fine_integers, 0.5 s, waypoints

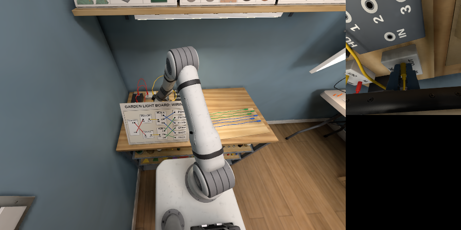R 620 260 71, 15 52 -84, -96 26 0, 11. Base. Camera -3 144 772, 59 -4 -80, -7 -100 0
62030,25991,7089,-16068,21010,4699,1060,0,0,0

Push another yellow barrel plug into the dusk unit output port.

62370,23205,11708,-17306,20437,4187,2560,1,-3,1
